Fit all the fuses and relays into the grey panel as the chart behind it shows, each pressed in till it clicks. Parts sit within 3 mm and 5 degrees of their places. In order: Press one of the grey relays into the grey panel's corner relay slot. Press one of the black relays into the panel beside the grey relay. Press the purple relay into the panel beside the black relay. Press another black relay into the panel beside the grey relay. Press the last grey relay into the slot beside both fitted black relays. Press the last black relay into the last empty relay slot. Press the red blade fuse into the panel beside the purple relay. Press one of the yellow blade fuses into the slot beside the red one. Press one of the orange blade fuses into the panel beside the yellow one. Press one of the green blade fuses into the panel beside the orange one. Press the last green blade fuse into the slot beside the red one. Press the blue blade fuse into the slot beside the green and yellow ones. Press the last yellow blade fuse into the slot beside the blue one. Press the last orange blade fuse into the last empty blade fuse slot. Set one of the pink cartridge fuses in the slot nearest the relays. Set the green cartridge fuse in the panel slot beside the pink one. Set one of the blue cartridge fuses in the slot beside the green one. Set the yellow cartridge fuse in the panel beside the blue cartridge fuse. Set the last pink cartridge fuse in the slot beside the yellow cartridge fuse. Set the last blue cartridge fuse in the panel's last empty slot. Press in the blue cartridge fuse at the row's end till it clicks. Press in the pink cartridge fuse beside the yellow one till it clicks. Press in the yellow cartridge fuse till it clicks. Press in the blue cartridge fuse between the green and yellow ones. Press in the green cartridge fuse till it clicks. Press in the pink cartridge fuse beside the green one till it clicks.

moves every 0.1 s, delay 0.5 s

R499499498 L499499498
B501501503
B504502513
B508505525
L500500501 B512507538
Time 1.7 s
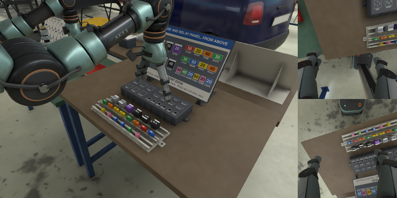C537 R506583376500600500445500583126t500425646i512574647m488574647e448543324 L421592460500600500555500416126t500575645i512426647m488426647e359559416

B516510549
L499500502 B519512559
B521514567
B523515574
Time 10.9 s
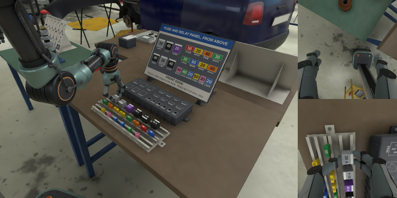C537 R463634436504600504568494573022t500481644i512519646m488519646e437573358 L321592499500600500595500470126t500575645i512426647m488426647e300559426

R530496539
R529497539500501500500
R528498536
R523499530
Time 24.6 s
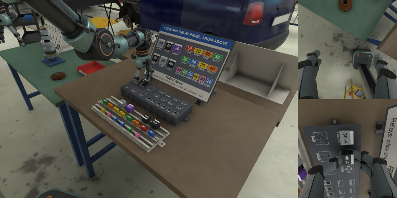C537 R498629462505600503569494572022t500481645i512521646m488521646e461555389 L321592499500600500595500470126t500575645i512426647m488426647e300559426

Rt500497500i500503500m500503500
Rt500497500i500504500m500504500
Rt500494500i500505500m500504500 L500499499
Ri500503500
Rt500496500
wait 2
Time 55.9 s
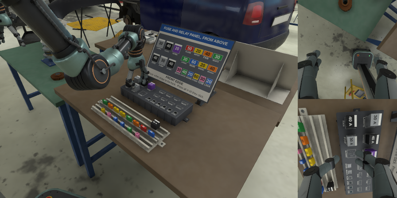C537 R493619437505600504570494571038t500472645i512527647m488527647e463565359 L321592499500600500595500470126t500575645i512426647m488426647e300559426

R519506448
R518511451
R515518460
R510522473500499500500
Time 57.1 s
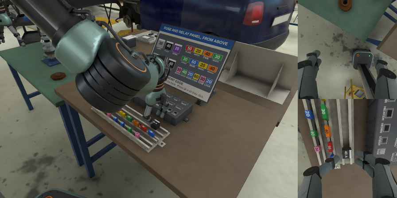C537 R510630392503600504568495573038t500472645i512527647m488527647e486542318 L321592499500600500595500470126t500575645i512426647m488426647e300559426

R500508500500501500500
R500512500
R499513499
R499510499
R499506499
hold
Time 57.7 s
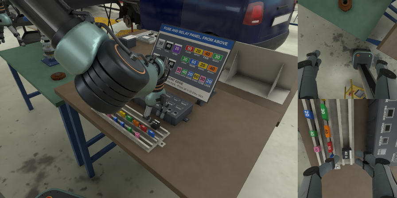C537 R510631391503600504569495573038t500472645i512527647m488527647e485544319 L321592499500600500595500470126t500575645i512426647m488426647e300559426

hold
R500499500
hold
Rt500503501i500495500m500495500
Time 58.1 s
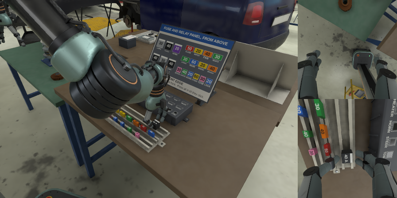C537 R510636392503600504569495572038t500472645i512527647m488527647e482548320 L321592499500600500595500470126t500575645i512426647m488426647e300559426

Rt500504501
Rt500505500i500495500m500495500
Rt500506500i500494500m500495500
Rt500506500i500495500m500495500
Rt500506500i500494500m500495500
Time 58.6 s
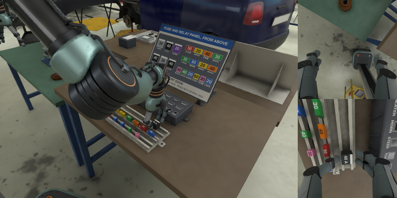C537 R510637392503600504569495572038t500472645i512527647m488527647e482548320 L321592499500600500595500470126t500575645i512426647m488426647e300559426

Rt500507497i500495498m500495498
Rt500519491i500485494m500485494
Rt500530484i500477489m500476489
Rt500532482i500474488m500474488
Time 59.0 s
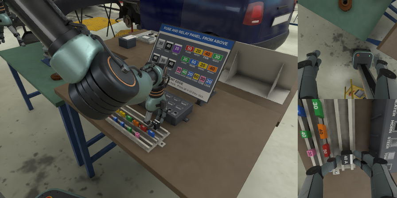C537 R510637392503600504569495572027t500477646i512522647m488521647e482548320 L321592499500600500595500470126t500575645i512426647m488426647e300559426

R499497499t500532483
R499489499
R499479502
R495472515
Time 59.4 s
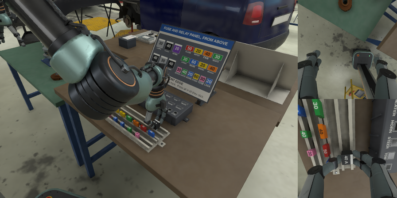C537 R510637392503600504569495572022t500480645i512519646m488519646e482548320 L321592499500600500595500470126t500575645i512426647m488426647e300559426

R491470531
R487477543
R485485551
R484493553
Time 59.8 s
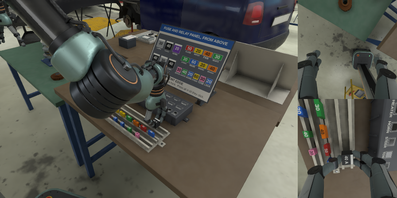C537 R510633392503600504569494572021t500481645i512519646m488519646e484546319 L321592499500600500595500470126t500575645i512426647m488426647e300559426

R484496554
R483498554
R483498552500499499500
R486499544
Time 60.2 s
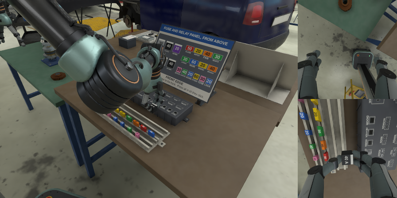C537 R506624409503600504569495572021t500481645i512519646m488519646e480554331 L321592499500600500595500470126t500575645i512426647m488426647e300559426

R489500535
R493503522
R498504508
R500503501
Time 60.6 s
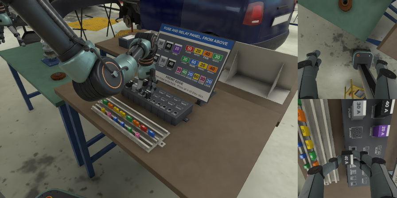C537 R500623432503600504569495572021t500481645i512519646m488519646e468563356 L321592499500600500595500470126t500575645i512426647m488426647e300559426

R500500499
hold
hold
R499501499
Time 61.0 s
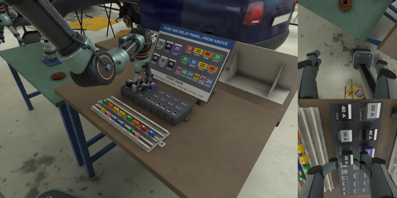C537 R497624443504600503569495573021t500481645i512519646m488519646e463564367 L321592499500600500595500470126t500575645i512426647m488426647e300559426

R499503499500500499500
R499504498
R499504499
R500505499
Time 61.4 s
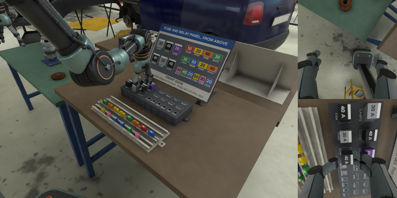C537 R497625443504600504568495573021t500481645i512519646m488519646e463564367 L321592499500600500595500470126t500575645i512426647m488426647e300559426

R500504499
hold
hold
R500502499
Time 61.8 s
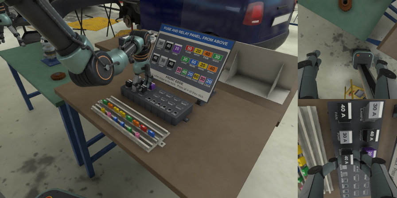C537 R497627443505600504568494573021t500481645i512519646m488519646e462564367 L321592499500600500595500470126t500575645i512426647m488426647e300559426

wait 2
R500505498
R500509498
R500511497
R500512497
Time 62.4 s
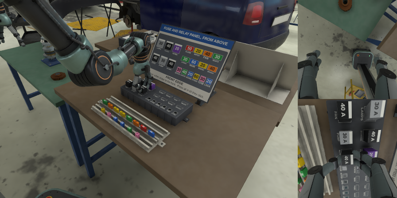C537 R497627443505600504568494573021t500481645i512519646m488519646e462564368 L321592499500600500595500470126t500575645i512426647m488426647e300559426

R500512497
hold
R500504498
R500500498
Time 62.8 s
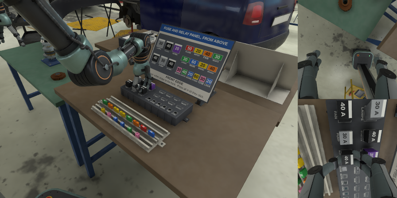C537 R496628443505600504568494573021t500481645i512519646m488519646e462564368 L321592499500600500595500470126t500575645i512426647m488426647e300559426

R500498499
R500496499
hold
hold
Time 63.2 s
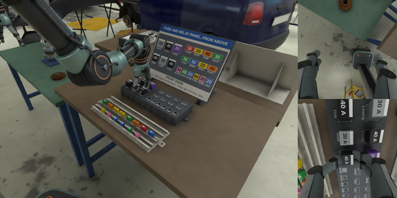C537 R497629443505600504568493573021t500481645i512519646m488519646e462564368 L321592499500600500595500470126t500575645i512426647m488426647e300559426

Rt500524489i500480493m500480493
Rt500509497i500493498m500493498
R500497499t500499500i500501500m500501500
Rt500498500i500502500m500502500
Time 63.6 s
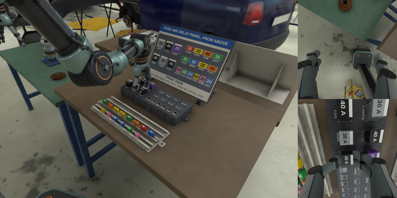C537 R497629443504600504568494573021t500481645i512519646m488519646e462564367 L321592499500600500595500470126t500575645i512426647m488426647e300559426

Rt500498500i500503500m500503500
Rt500497500i500504500m500504500
Rt500494500i500505500m500505500
Rt500495500
Ri500503500m500503500
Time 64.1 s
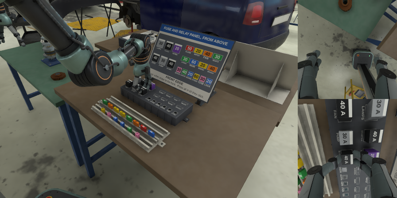C537 R497629443505600504568494573026t500478645i512521647m488521647e462564367 L321592499500600500595500470126t500575645i512426647m488426647e300559426

hold
hold
hold
R499497498
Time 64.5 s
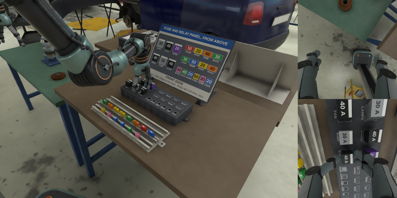C537 R497629443505600504568494573036t500473645i512526647m488526647e462564368 L321592499500600500595500470126t500575645i512426647m488426647e300559426

R499490496
R500482492
R501477479
R502476464501500500500
R502481453
R502488448501500500500
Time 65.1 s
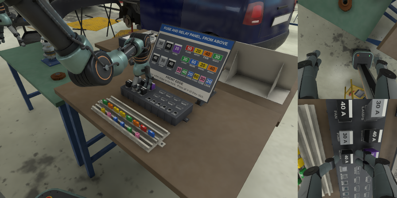C537 R496628443505600504568494573038t500472645i512527647m488527647e462564367 L321592499500600500595500470126t500575645i512426647m488426647e300559426

R502494446
R502498447501500500500
R501502448
R501506449501500500500
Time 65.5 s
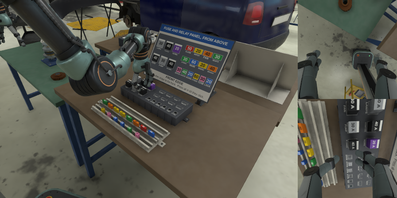C537 R497618430505600505568493573038t500472645i512527647m488527647e468564351 L321592499500600500595500470126t500575645i512426647m488426647e300559426

R501512451
R500519455
R500524466500500500500
R500526478
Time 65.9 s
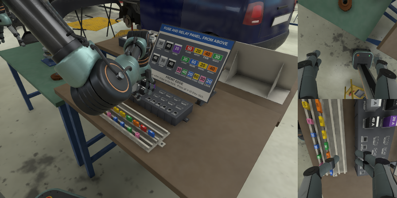C537 R498617407506600506568491572038t500472645i512527647m488527647e481551325 L321592499500600500595500470126t500575645i512426647m488426647e300559426

R500521489
R499513496
R499505499
hold
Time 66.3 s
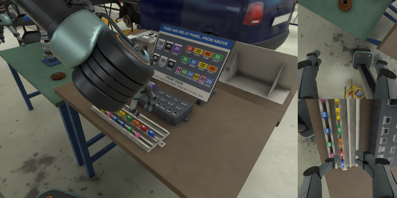C537 R498625389506600507568490572038t500472645i512527647m488527647e487537312 L321592499500600500595500470126t500575645i512426647m488426647e300559426

hold
R500501499t500504500i500495500m500495500
R499503499t500510500
R499504500t500505500i500495500m500495500
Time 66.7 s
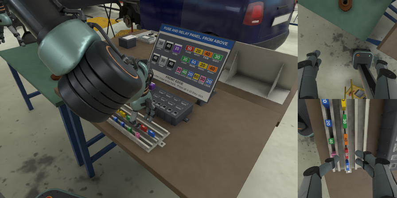C537 R498631387506600507568491572038t500472645i512527647m488527647e483541310 L321592499500600500595500470126t500575645i512426647m488426647e300559426

R499506500t500505500i500495500m500494500
R499510500t500501500i500498500m500498500
R499512499t500509497i500494498m500494498
R499510499t500502500i500497500m500497500
R499506499t500508497i500493498m500493498
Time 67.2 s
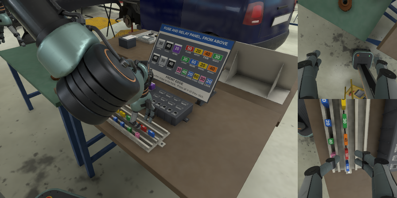C537 R498632387506600507568491572029t500478645i512523647m488523647e481543311 L321592499500600500595500470126t500575645i512426647m488426647e300559426

Rt500498502i500500501m500500501
hold
Rt500496502
hold
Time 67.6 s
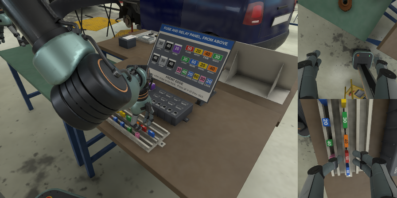C537 R498636387506600507568491572021t500481645i512520646m488519646e478546311 L321592499500600500595500470126t500575645i512426647m488426647e300559426

Rt500505500i500496500m500496500
Ri500495500m500495500
Rt500506500i500495500m500494500
Rt500506500i500495500m500494500
Rt500505500i500495500m500494500
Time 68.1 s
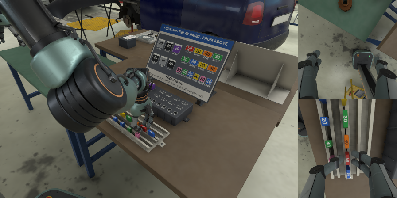C537 R497638387506600507568491572018t500482646i512517647m488517647e477548312 L321592499500600500595500470126t500575645i512426647m488426647e300559426

Rt500501499i500499499m500499499
Rt500513493i500490495m500490495
Rt500524486i500481491m500481490
R500498499t500532479i500475487m500475486
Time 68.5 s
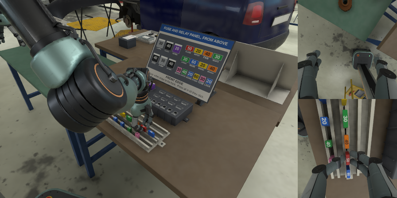C537 R497638387506600507568491572007t500488646i512513647m488512647e477548312 L321592499500600500595500470126t500575645i512426647m488426647e300559426

R500490500t500531480m500475487
R501480502t500530481
R505472514
R511470529
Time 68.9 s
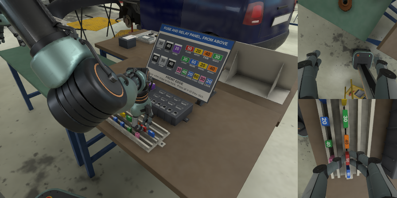C537 R497638387506600507568491572004t500490645i512511646m488510646e477548312 L321592499500600500595500470126t500575645i512426647m488426647e300559426

R516476542
R518486548
R518493550
R519496552
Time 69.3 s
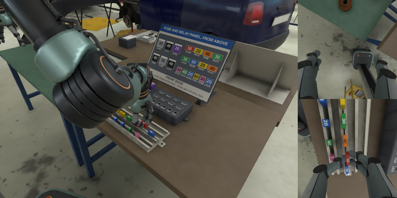C537 R499631389507600507568490572002t500491644i512510646m488510646e482543312 L321592499500600500595500470126t500575645i512426647m488426647e300559426

R518498550
R518498550501501499500
R518499549
R518499548
